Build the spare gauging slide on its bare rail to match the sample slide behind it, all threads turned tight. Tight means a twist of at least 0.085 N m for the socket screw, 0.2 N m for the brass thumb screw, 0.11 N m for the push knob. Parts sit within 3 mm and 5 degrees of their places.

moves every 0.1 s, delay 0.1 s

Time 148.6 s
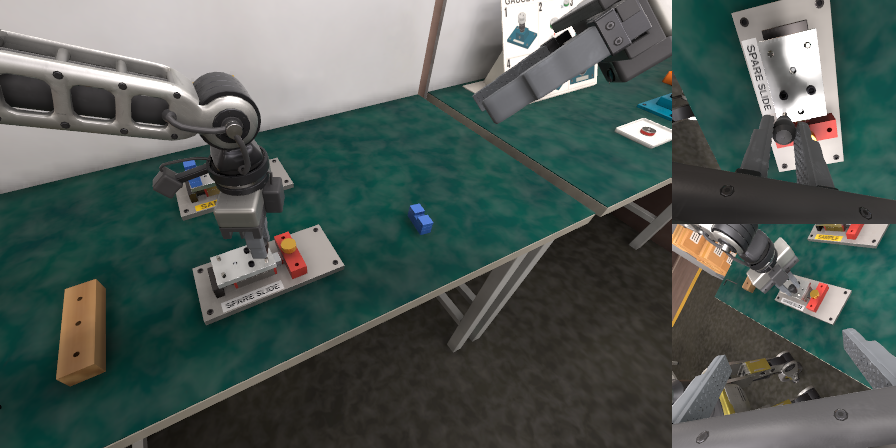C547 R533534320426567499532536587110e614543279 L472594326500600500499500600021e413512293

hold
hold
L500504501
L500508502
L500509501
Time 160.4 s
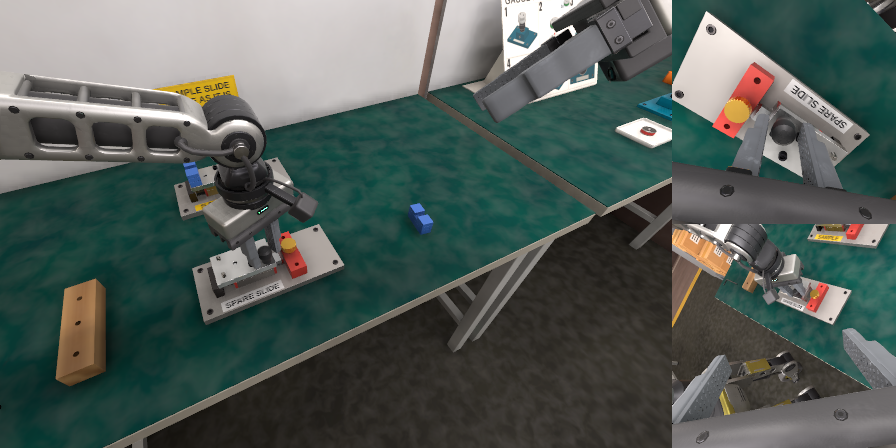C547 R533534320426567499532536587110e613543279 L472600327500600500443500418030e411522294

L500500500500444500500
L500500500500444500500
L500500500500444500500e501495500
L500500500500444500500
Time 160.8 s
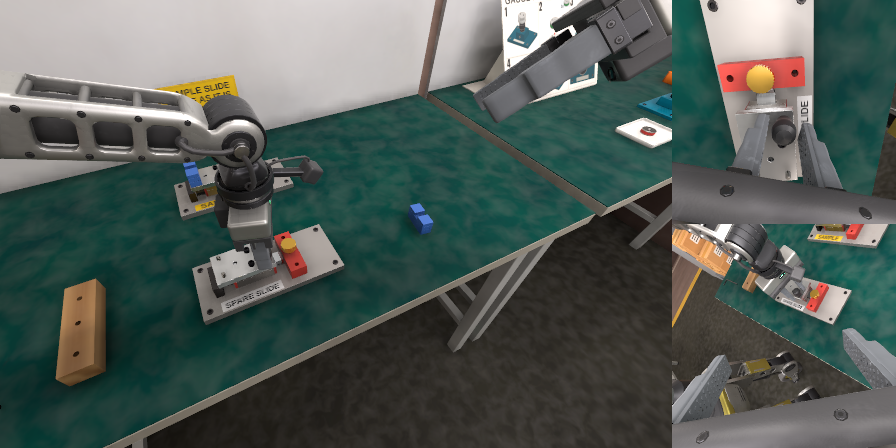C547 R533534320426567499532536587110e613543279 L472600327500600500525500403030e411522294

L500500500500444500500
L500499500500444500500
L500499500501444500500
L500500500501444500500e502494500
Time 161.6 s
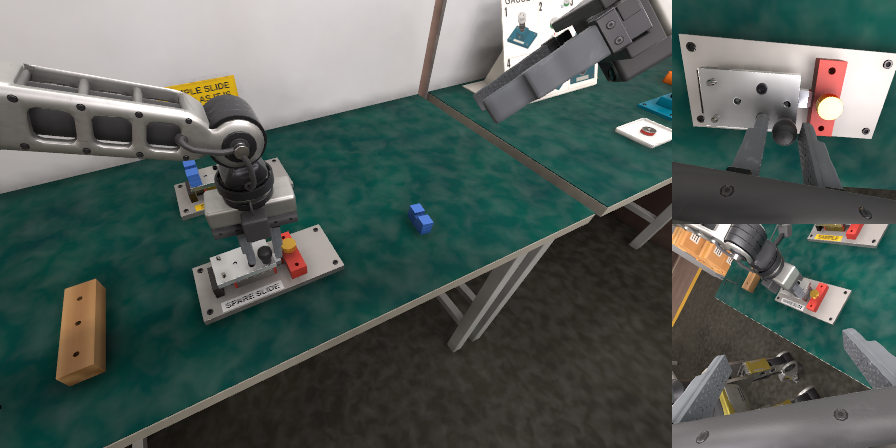C547 R533534320426567499532536587110e613543279 L472600327500600500587500549030e413518294

L500500500500448500470e502494500
L500500500500468500500
hold
L500500500500499500500
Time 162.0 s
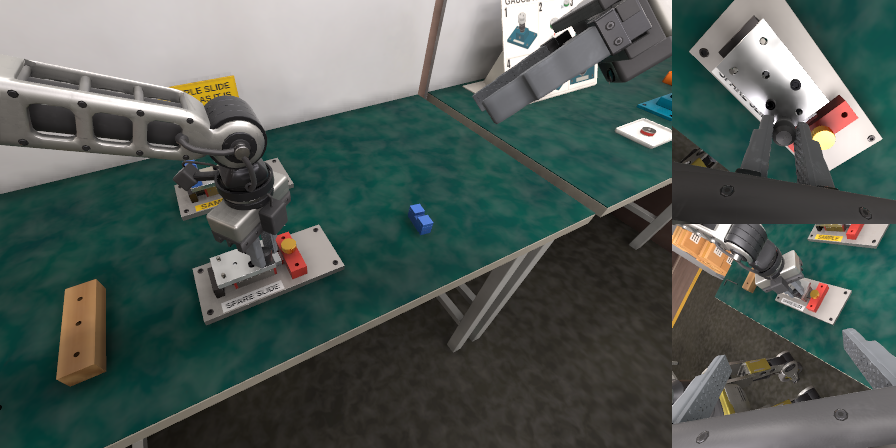C547 R533534320426567499532536587110e613543279 L472600327500600500544500590021e413517294

L500500500500504500500
L500500500500524500500
L500500500500545500500
L500500500500554500500
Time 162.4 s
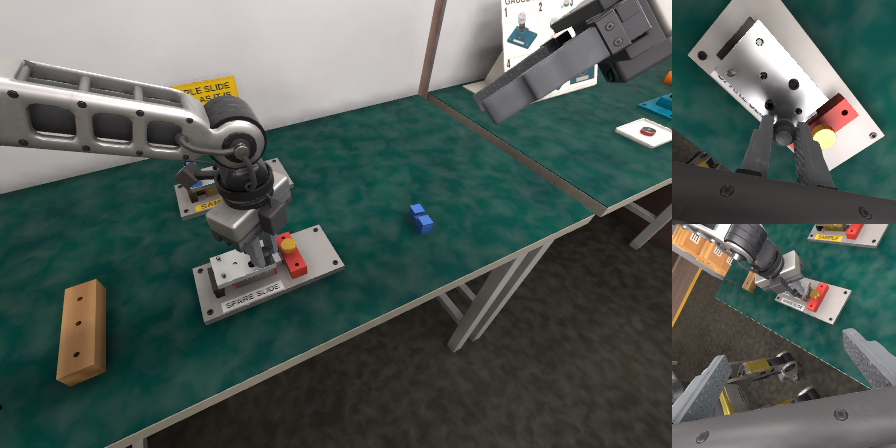C547 R533534320426567499532536587110e614543279 L472600327500600500565500576021e413518294

L500500500500556500500
L500500500500556500500e500500500
L500500500500556500500
L500500500500556500500
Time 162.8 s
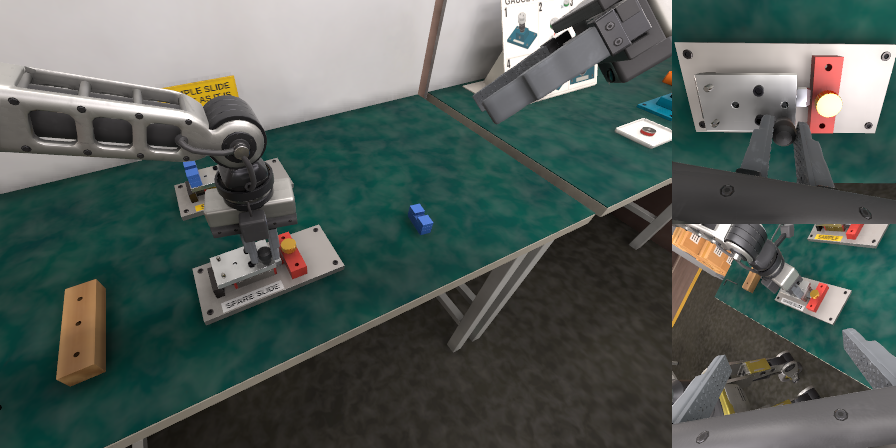C547 R533534320426567499532536587110e614543279 L472600327500600500600500501021e412519294

L500500500500556500500
L500500500500556500500
L499500500500556500500
L499500500500556500500
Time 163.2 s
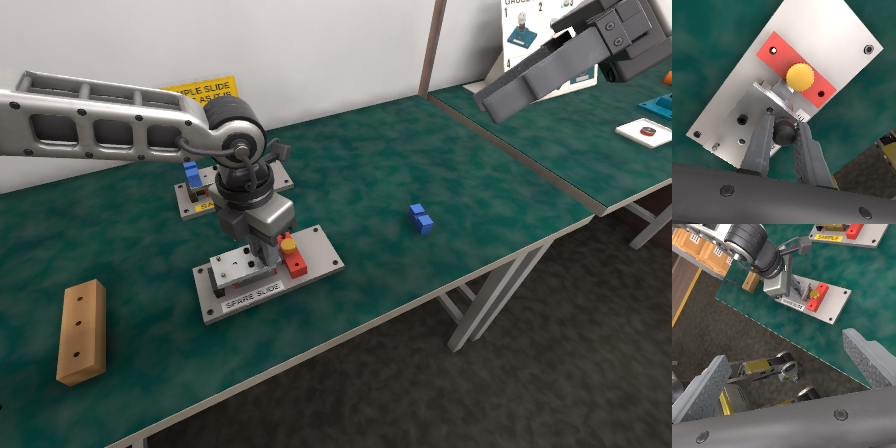C547 R533534320426567499532536587110e614543279 L472600327500600500566500425021e411522294

L500500500500556500500e500500500
L500500500500556500500
L500500501501556500500
L500500501501556500500
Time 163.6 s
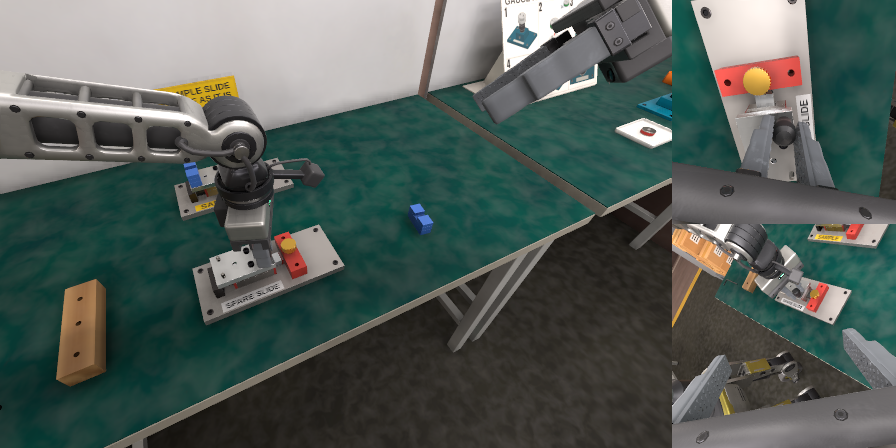C547 R533534320426567499532536587110e613543279 L472600327500600500496500400021e411522294

L500500501500557500500
L500500500500557500500e500500500
L500500500501556500500
L500500500500556500500
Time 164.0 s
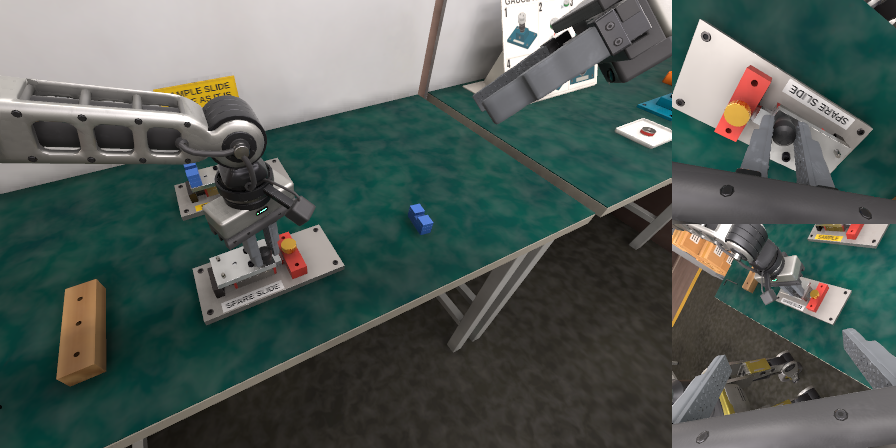C547 R533534320426567499532536587110e614543279 L472600327500600500415500447021e411523294

L500500500500556500500
L500500500500556500500
L500500500500556500500e500499500
L500500500500556500500
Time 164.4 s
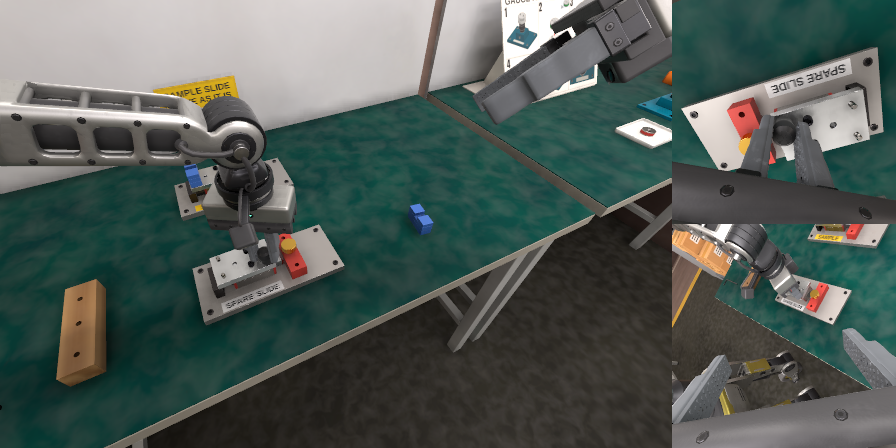C547 R533535320426567499532536587110e614543279 L472600327500600500405500530021e411524294

L500500500500552500500
L501500500500532500500
L501500500500511500500
hold
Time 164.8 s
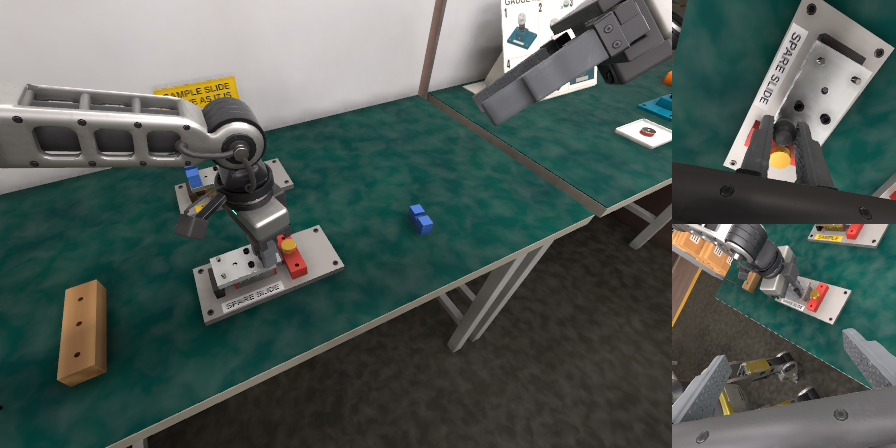C547 R533535320426567499532536587110e614543279 L472600327500600500439500579021e411525294

hold
L500500500500500500510
L500500500500500500509
L500500500500496500500
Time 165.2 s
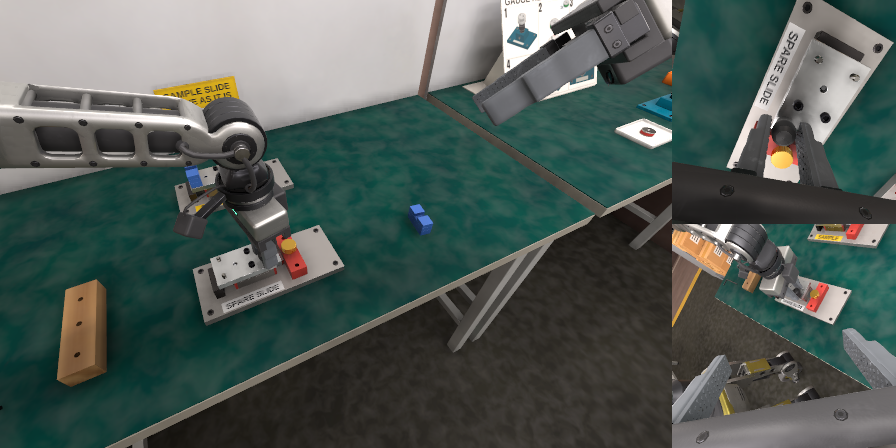C547 R533535320426567499532536587110e614543279 L472600327500600500439500579031e411525294

L500500500500476500500
L500500500500455500500
L500500500500446500500e501497500
L500500500500444500500
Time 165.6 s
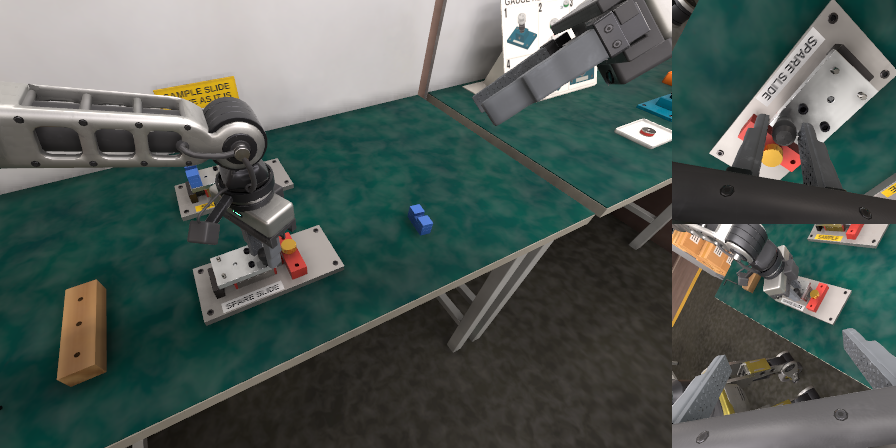C547 R533535320426567499532536587110e614543279 L472600327500600500415500553030e411525294

L500500500500444500500
L500500500500444500500
L500500500500444500500e501495500
L500500500500444499500
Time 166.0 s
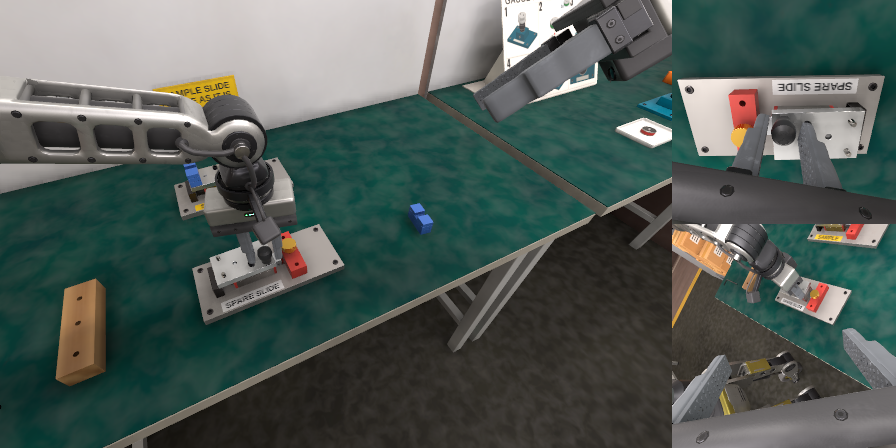C547 R533534320426567500532536587110e613543279 L472600327500600500405500470030e411524294

L500499500500444500500
L500500500500444500500
L500500500501444500500
L500500500500444500500
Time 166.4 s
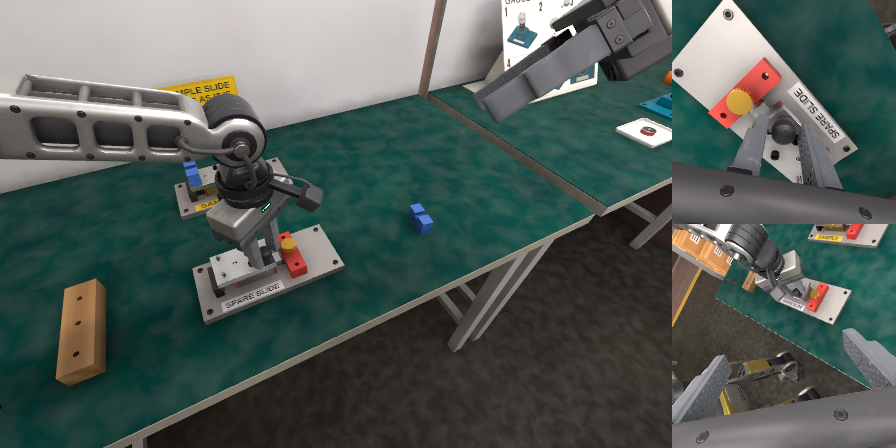C547 R533534320426567499532536587110e613543279 L472600327500600500471500404030e411522294

L500500500500444500500e501495500
L500500500500444500500
L500500500500444500500
L500500500500444500500
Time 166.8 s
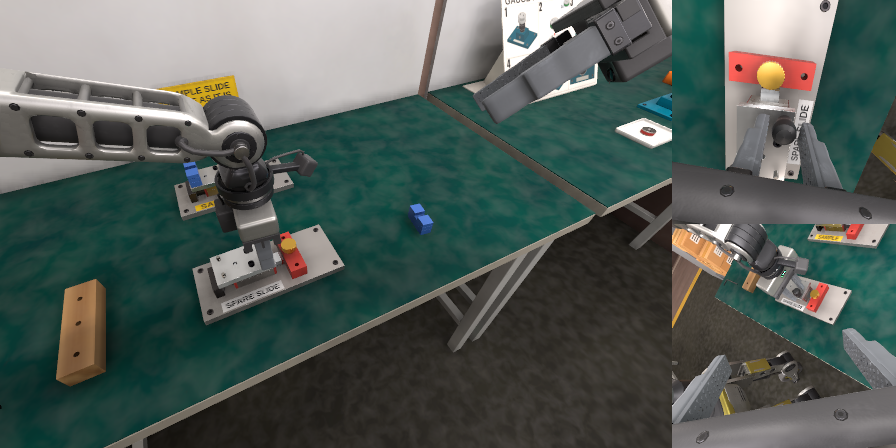C547 R533534320426567499532536587110e613543279 L472600327500600500545500410030e412521294

L500499500500444500500
L500499500500444500500e501495500
L500500500500444500500
L500500500500444500500
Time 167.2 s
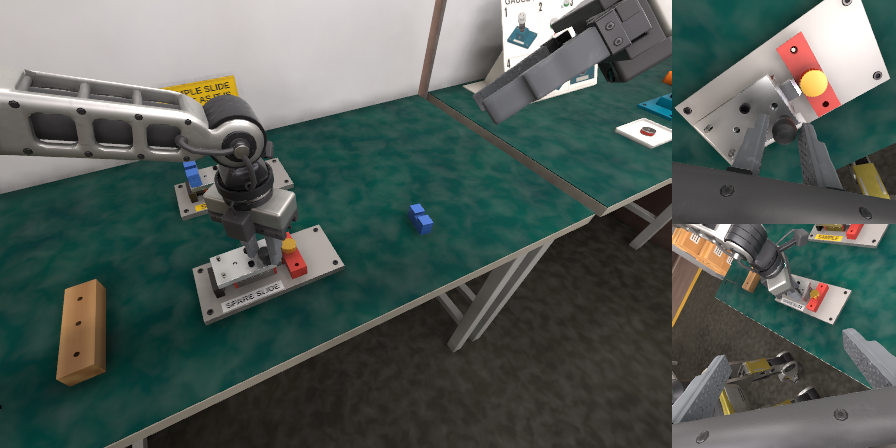C547 R533535320426567499532536587110e614543279 L472600327500600500599500486030e412520294

L500501500500444500500
L500500500500444500500e502494500
L500500500500444500500
L500499500500448500470
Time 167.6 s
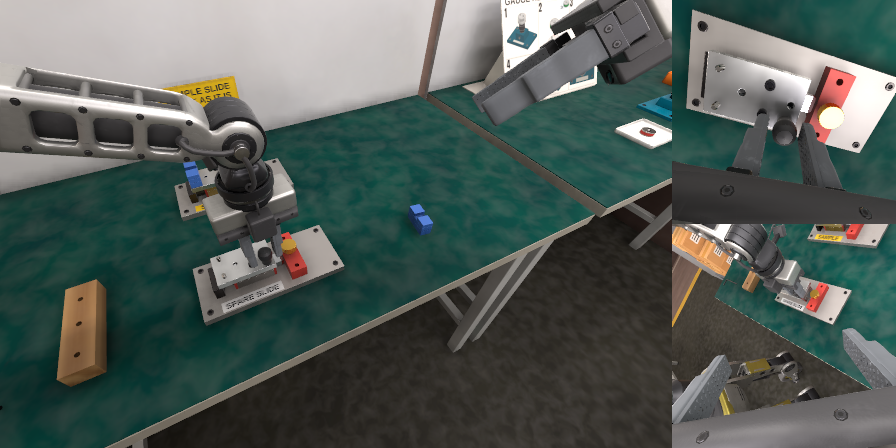C547 R533535320426567499532536587110e614543279 L472600327500600500582500558030e413519294

L500500500500468500500
L500500500500489500500
hold
L500500500500504500500
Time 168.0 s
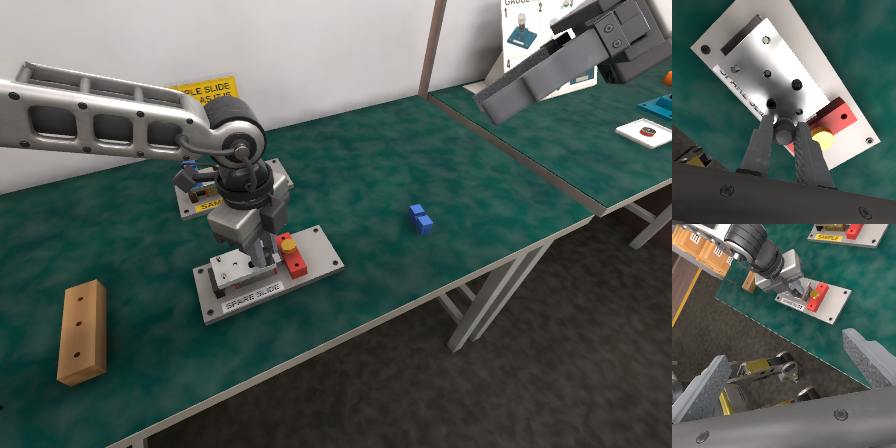C547 R533535320426567499532536587110e614543279 L472600327500600500543500590021e413518295

L500500500500524500500
L500500500501545500500
L500500500501554500500
L500500500500556500500e500501500
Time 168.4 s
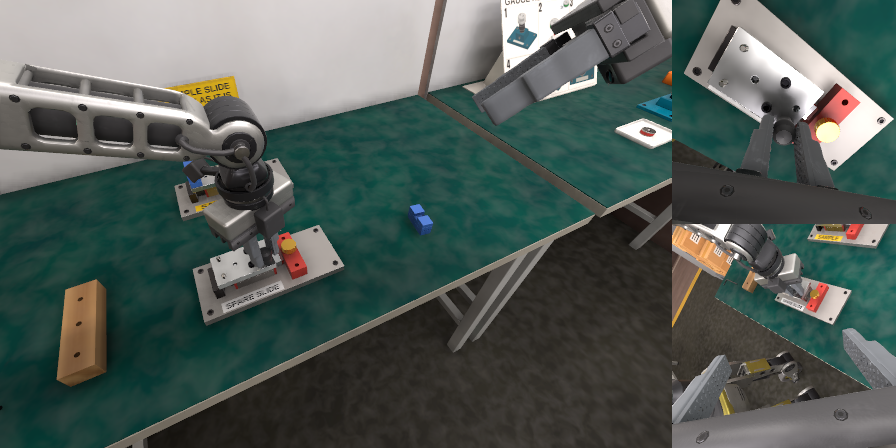C547 R533535320426567499532536587110e614543279 L472600327500600500579500561021e412520294

L500500500500556500500
L500500500500556500500
L500500500500556500500
L500500500500556500500
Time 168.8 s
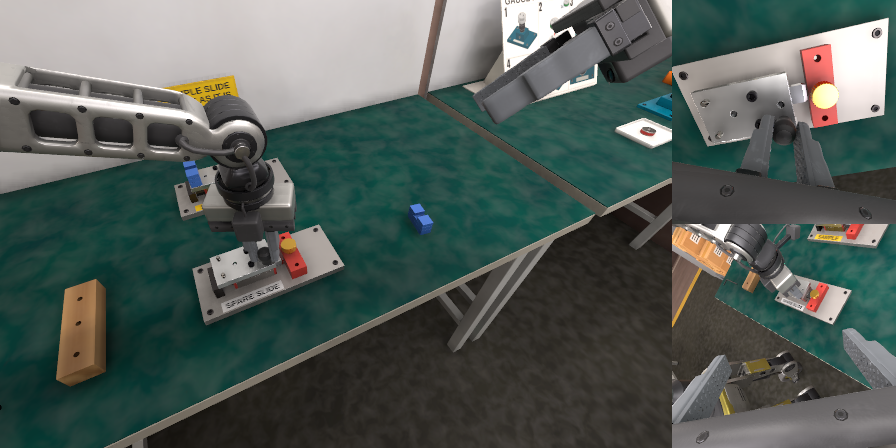C547 R533534320426567499532536587110e614543279 L472600327500600500600500490021e412520294

L500500500500556500500
L500500500500556500500e500500500
L500500500500556500500
L500500501500556500500
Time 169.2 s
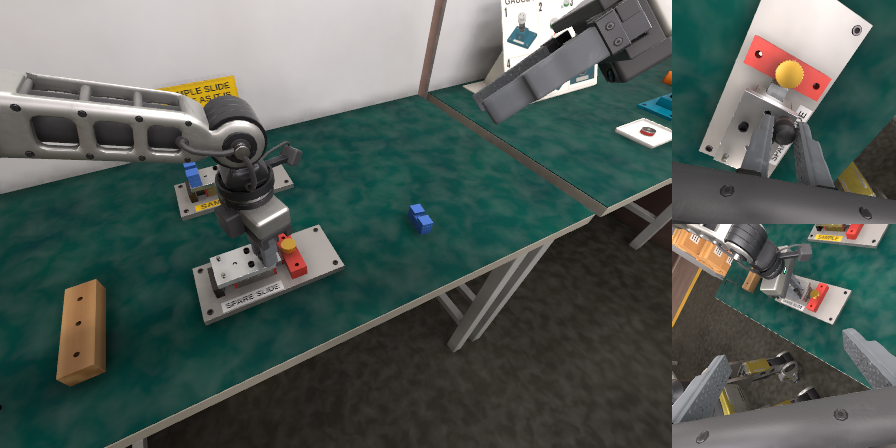C547 R533534320426567499532536587110e614543279 L472600327500600500557500418021e412521294

L499500501500556500500
L499500500500556500500
L500500500500556500500
L500500500500556500500e500500500
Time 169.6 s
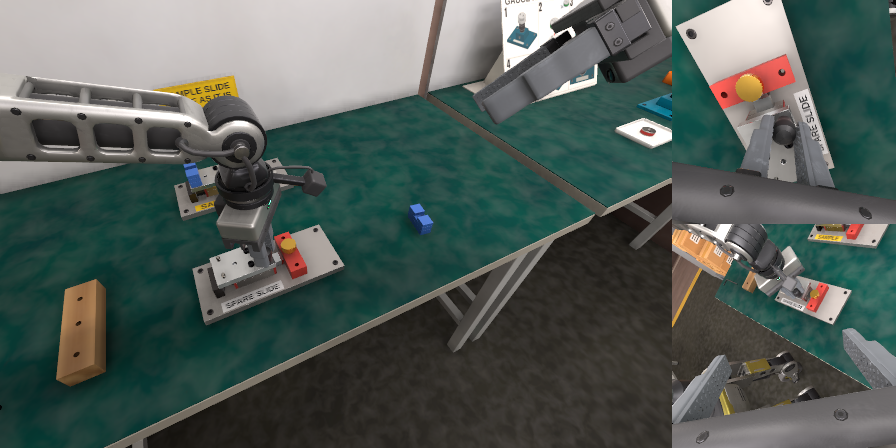C547 R533534320426567499532536587110e613543279 L472600327500600500465500406021e411523294

L500500500500556500500
L500500500500556500500
L500500500500556500500
L500500500500556500500
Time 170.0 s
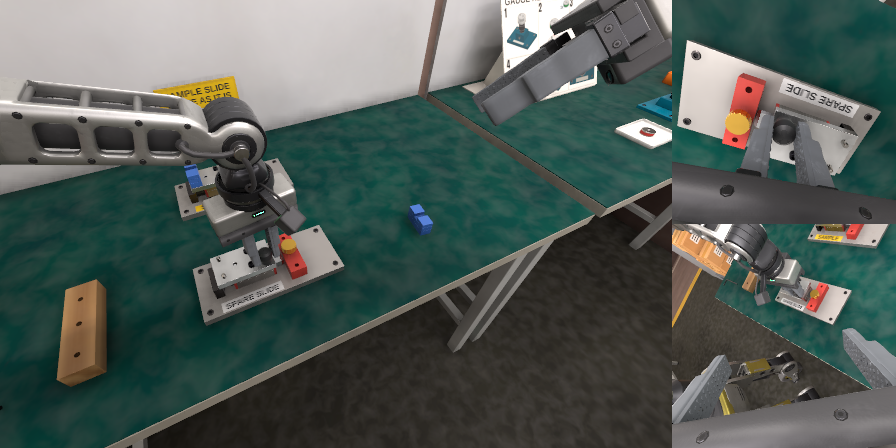C547 R533535320426567499532536587110e614543279 L472600327500600500410500456021e411524294

L500500500500557500500e500499500
L500500500500557500500
L500500500500556500500
L500500500500552500500
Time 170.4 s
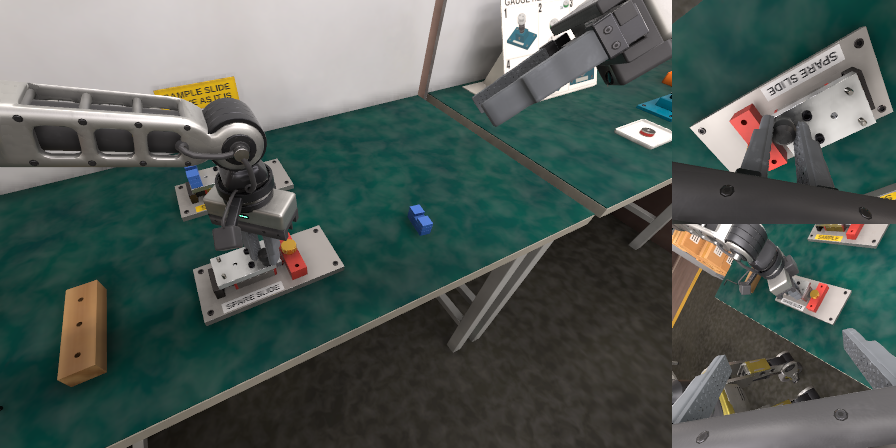C547 R533535320426567499532536587110e614543279 L472600327500600500413500549021e410525294

L500500500500532500500
L500500500500511500500
hold
hold
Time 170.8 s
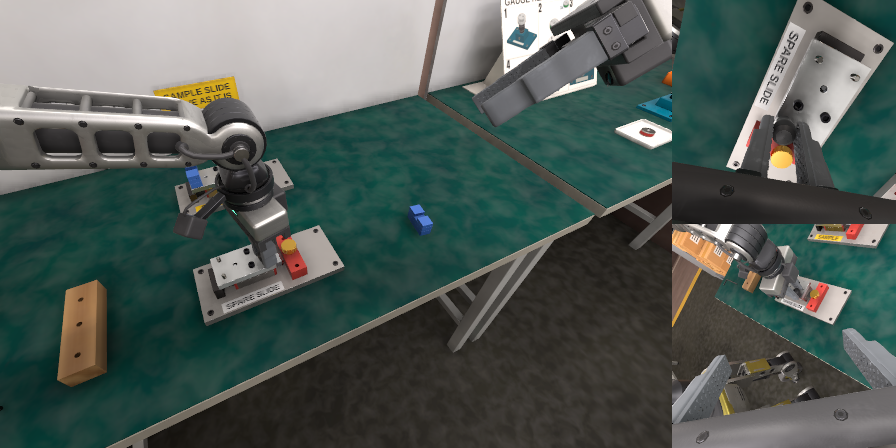C547 R533535320426567499532536587110e614543279 L472600327500600500439500579021e410526294

L500500500500500500510
L500500500500500500509
hold
hold
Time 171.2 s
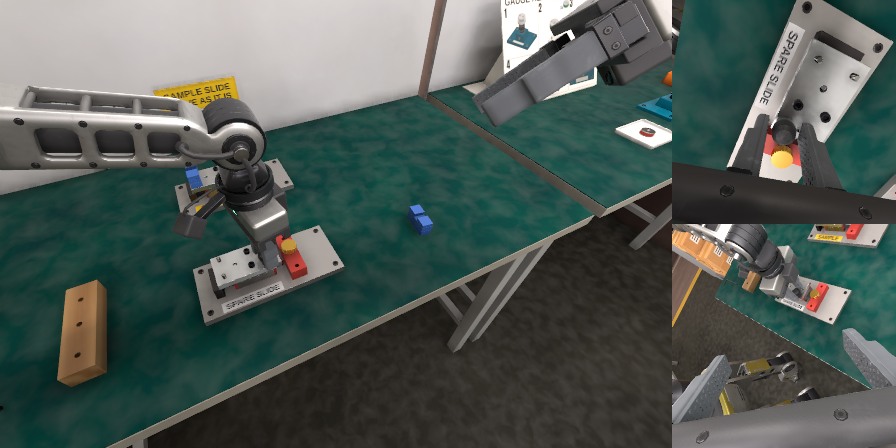C547 R533535320426567499532536587110e614543279 L472600327500600500439500579030e410526294

L500500500500496500500
L500500500500476500500
L500500500500454500500e501496500
L500500500500445500500
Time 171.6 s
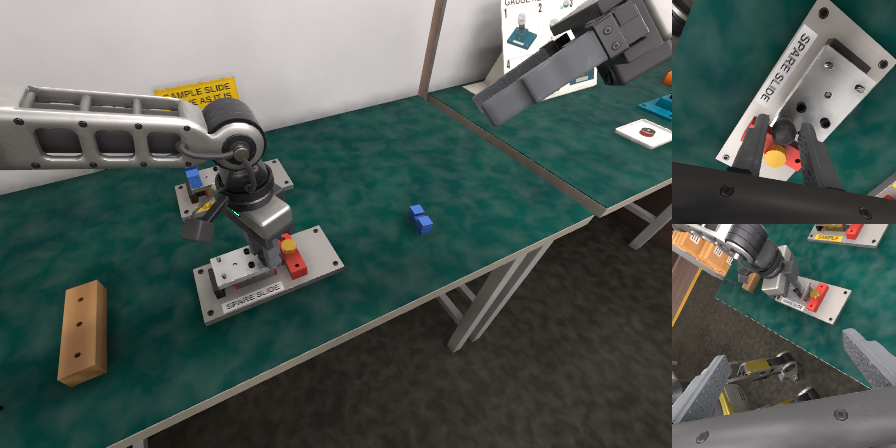C547 R533535320426567500532536587110e614543279 L472600327500600500421500561030e410526294

L500500500500444500500
L500500500500444500500
L500500500500444500500
L500500500500444500500e500498500
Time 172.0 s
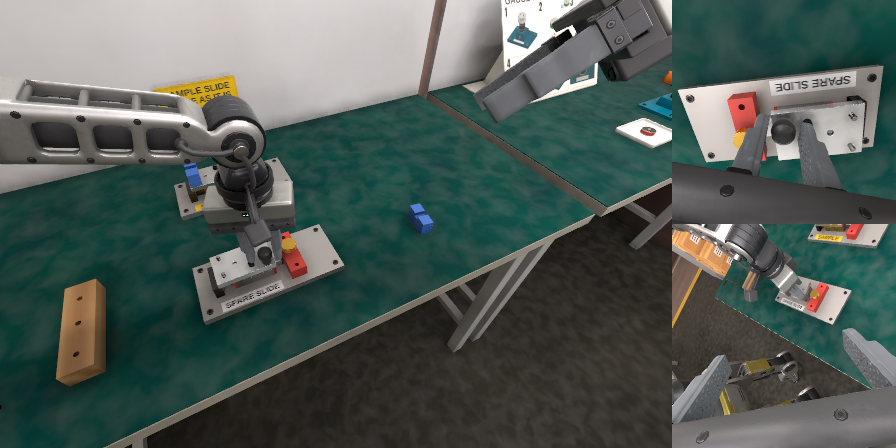C547 R533534320426567499532536587110e613543279 L472600327500600500405500469030e411524294

L500500500500444500500
L500500500500444500500e501496500
L500501500500444500500
L500500500500444500500
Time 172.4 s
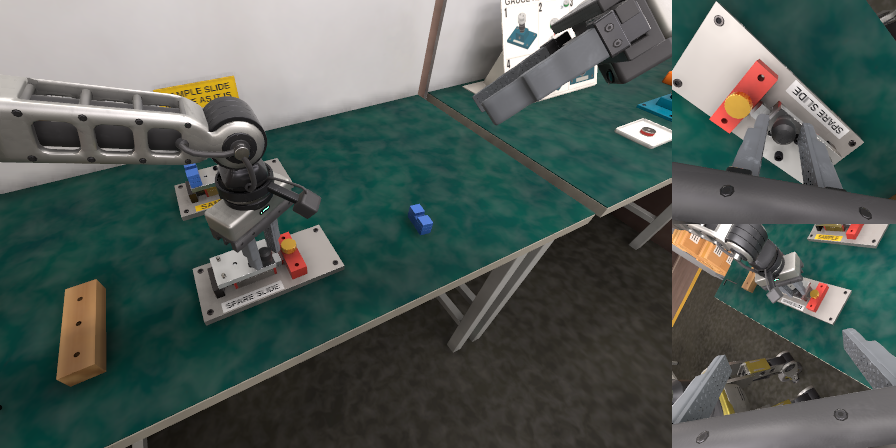C547 R533534320426567499532536587110e614543279 L472600327500600500452500412030e411523294

L500499500500444500500
L500500500501444500500e501495500
L500500500501444500500
L501500500500444499500
